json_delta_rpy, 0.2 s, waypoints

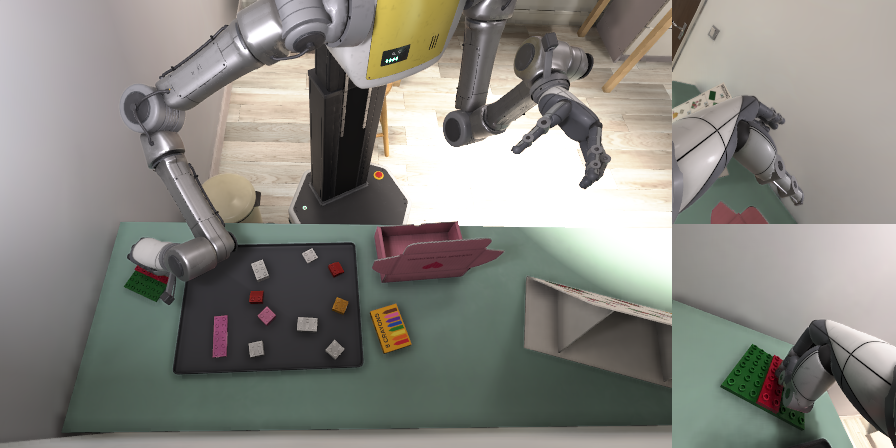R 187 -739 29, -18 -20 -96, -75 -61 26, 0, tips 22 48 87, 19 50 134, 7 47 81, -11 43 71. L 525 13 440, 47 -86 -20, -88 -46 -10, 104, tips 9 10 133, 25 -112 135, 6 -113 135, -11 -113 131. Base. Camera 677 -520 943, -38 25 -89, 47 88 5

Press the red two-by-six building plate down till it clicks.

{"right": {"position": {"x": 0.6, "y": 1.3, "z": 1.5}, "rotation": {"roll": 0.2, "pitch": -0.3, "yaw": 0.0}, "thumb": {"thumb_x": 0.1, "thumb_y": -0.3, "thumb_z": 0.5}, "index": {"index_x": -0.2, "index_y": -0.1, "index_z": 0.3}, "middle": {"middle_x": -0.1, "middle_y": -0.6, "middle_z": 0.4}, "ring": {"ring_x": 0.0, "ring_y": 0.0, "ring_z": -0.1}}, "left": {"position": {"x": -0.4, "y": 1.4, "z": 0.1}, "rotation": {"roll": -0.1, "pitch": -0.1, "yaw": 0.0}}, "base": {"forward": 0.1, "left": -0.1, "turn_left": 0.0}}
